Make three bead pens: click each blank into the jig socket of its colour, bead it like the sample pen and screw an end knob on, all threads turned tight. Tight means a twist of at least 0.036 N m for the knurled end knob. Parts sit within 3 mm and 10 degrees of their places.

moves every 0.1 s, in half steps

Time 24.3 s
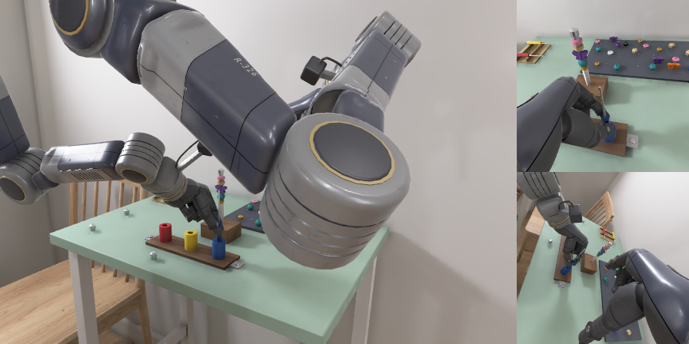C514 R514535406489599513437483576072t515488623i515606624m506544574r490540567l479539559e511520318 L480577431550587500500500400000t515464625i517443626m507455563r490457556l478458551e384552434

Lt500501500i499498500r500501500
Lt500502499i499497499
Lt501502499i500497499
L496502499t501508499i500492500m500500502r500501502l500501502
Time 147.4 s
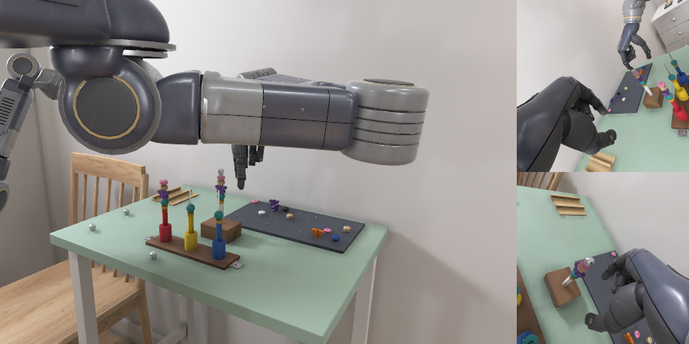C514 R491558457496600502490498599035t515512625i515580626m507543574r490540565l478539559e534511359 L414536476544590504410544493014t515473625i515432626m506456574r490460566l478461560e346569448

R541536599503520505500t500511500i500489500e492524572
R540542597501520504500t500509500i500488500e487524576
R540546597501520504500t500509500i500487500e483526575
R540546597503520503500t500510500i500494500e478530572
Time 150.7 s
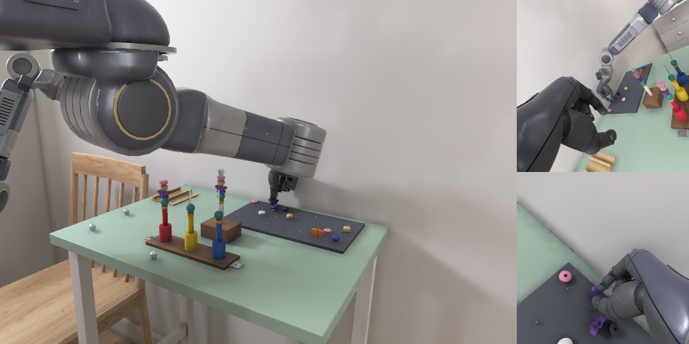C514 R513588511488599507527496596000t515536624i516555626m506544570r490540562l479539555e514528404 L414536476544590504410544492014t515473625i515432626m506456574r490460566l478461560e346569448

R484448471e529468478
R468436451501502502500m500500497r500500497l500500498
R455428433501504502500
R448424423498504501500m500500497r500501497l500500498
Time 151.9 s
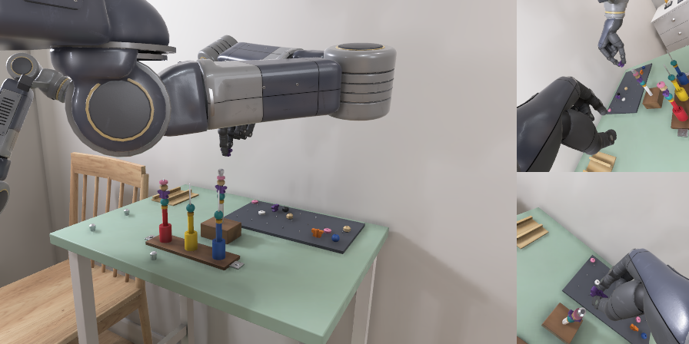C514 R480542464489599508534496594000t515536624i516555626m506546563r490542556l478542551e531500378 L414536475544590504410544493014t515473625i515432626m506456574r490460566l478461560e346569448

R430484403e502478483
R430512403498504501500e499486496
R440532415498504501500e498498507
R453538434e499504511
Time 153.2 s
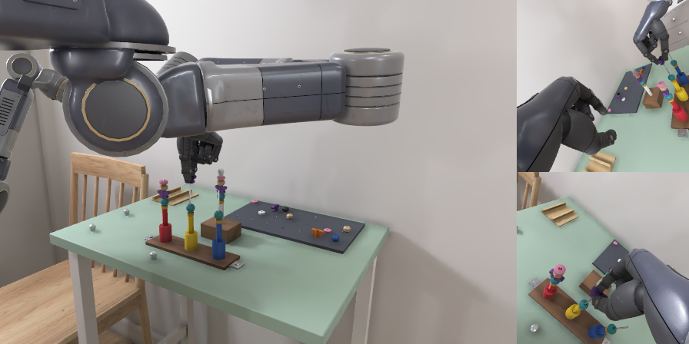C514 R464553441488599507527497596000t515536624i516555626m506546563r490542556l478542551e533502373 L414536475544590504410544493014t515473625i515432626m506456574r490460566l478461560e346569448

R499532498500498500500
R498540499e501518502
R499544498
R499540498
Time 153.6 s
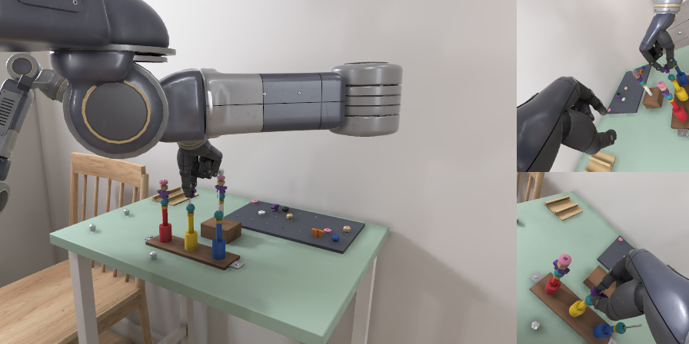C514 R464561441488599507526497597000t515536624i516555626m506546563r490542556l478542551e533507373 L414536475544590504410544492014t515473625i515432626m506456574r490460566l478461560e346569449

R499524498
hold
hold
Rt501509497i501491497r500501500
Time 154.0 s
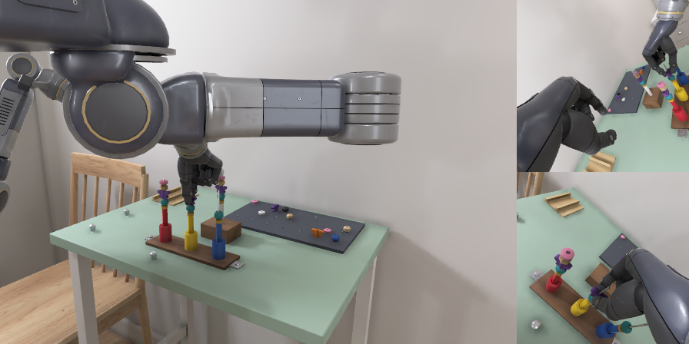C514 R464564441488599507526497596000t515536624i516555626m506546563r490542556l478542551e533509373 L414536475544590504410544493014t515473625i515432626m506456574r490460566l478461560e346569449

Rt500503499i500497499r500501500
Rt500499500i500501500r500499500
Rt500498500i500502500r500499500
Rt500497500i500503500
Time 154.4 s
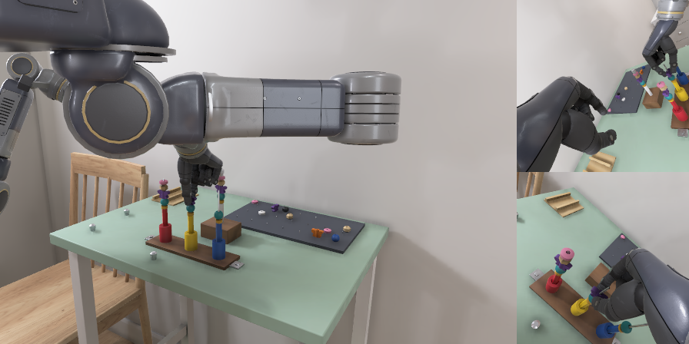C514 R464564441488599507526497596001t515535625i516557626m506546563r490542556l478542551e533509373 L414536475544590504410544493014t515473625i515432626m506456574r490460566l478461560e346569449

Rt500496500i500504500
Rt500496500i499505500m500498504r500500503l500499504
Rt500499500m500497505r500499504l500499503
Rm500499505r500499507l501498505
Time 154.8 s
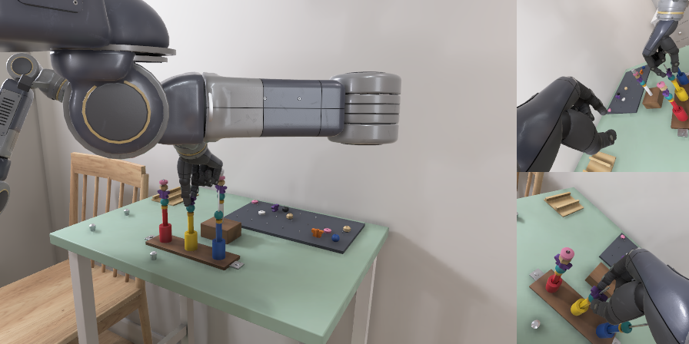C514 R464564441488599507526497596007t515530625i515562626m506543566r490541559l478541554e533509373 L414536475544590504410544493014t515473625i515432626m506456574r490460566l478461560e346569449

Rm500500503l500500503
R499494498m500500502r500499504l500500503
R499470498m500500502r500500502l500500502
R502442499m500500502r500500502
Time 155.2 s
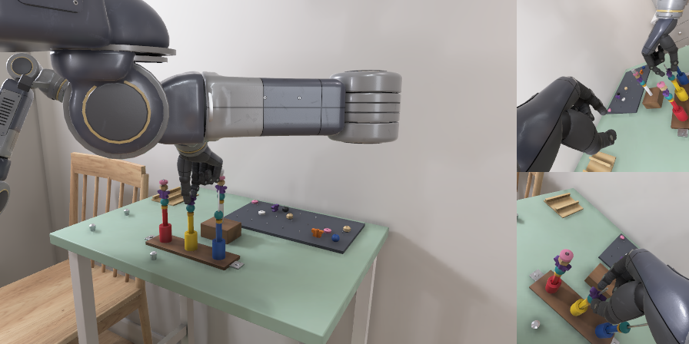C514 R464561441488599507526497596007t515531625i515563626m506543569r490540565l478540557e533508373 L414536475544590504410544493014t515473625i515432626m506456574r490460566l478461560e346569449

R509430510500496500500m500500502l500500501e497456490
R519434524499492498500m500500502l500500501e502458483
R540452549501484496500m500500502e503478479
R561472573501476496500m500500502e503502481
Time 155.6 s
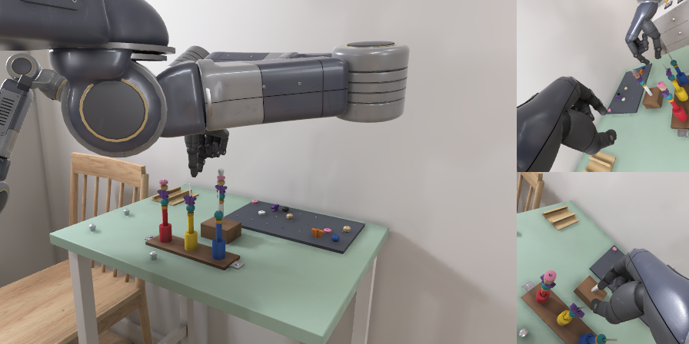C514 R469548447489599506520496598007t515531625i515563626m506543572r490540566l478540559e533500370 L414536475544590504410544493014t515473625i515432626m506456574r490460566l478461560e346569448

R575484588501470496500m500500502e502516493
R578492591502468493500l501499501e501524510
R576510591502466491500e498532525
R573532588502466491500e494544539
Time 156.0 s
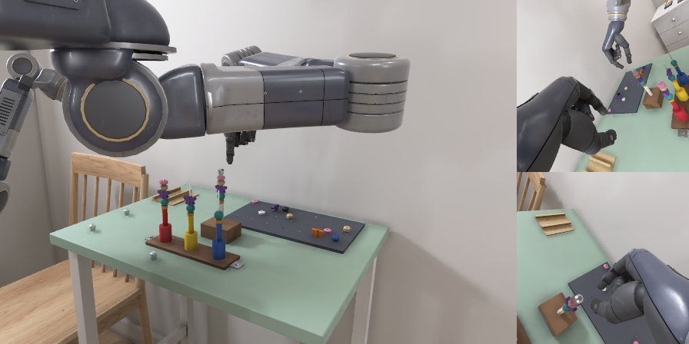C514 R486547467492600504496496600007t515531625i515563626m507543574r490540566l479539560e533504372 L414536475544590504410544493014t515473625i515432626m506456574r490460566l478461560e346569448

R570552583502466493500e490554546
R564570576502466493500e484558550
R558582569504468491500
R554588564504468491500
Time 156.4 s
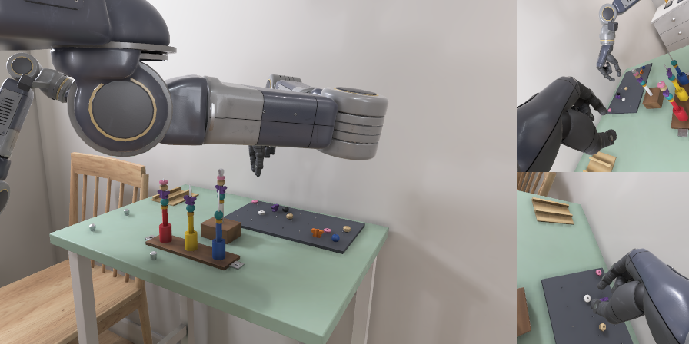C514 R501561484496600504471495596007t515531625i515563626m507543574r490540566l479539560e530516382 L414536476544590504410544493014t515473625i515432626m506456574r490460566l478461560e346569448

R552592563502468491500
R549590559502470491500
R541576551502474493500
R531558537501480496500
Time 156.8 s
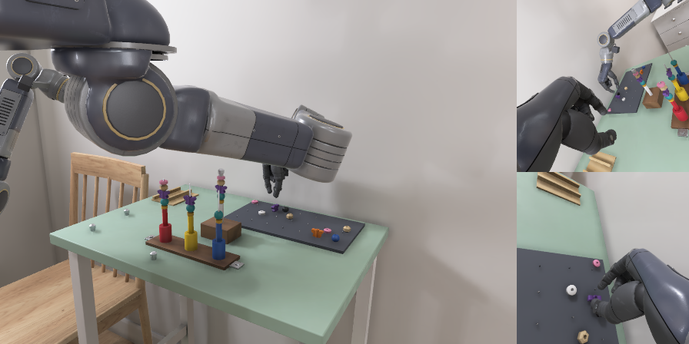C514 R512579497500600504451496587007t515531625i515563626m507543574r490540566l479539560e520527397 L414536476544590504410544492014t515473625i515432626m506456574r490460566l478461560e346569448

R513532519501488496500
hold
R499500496
hold
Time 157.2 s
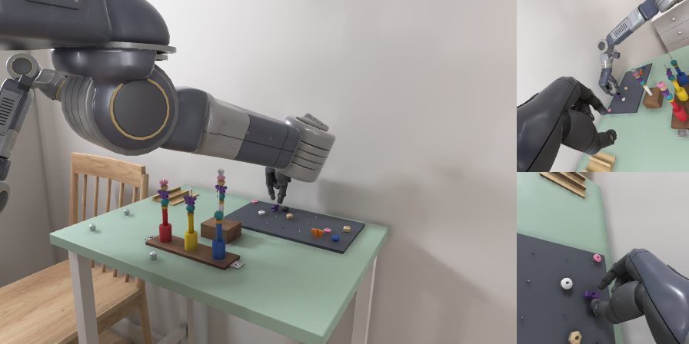C514 R514583500501600505447497584007t515531625i515563626m507543574r490540566l479539560e517528401 L414536475544590504410544493014t515473625i515432626m506456574r490460566l478461560e346569448

hold
hold
R497512503500494500500
R495524505500490500500
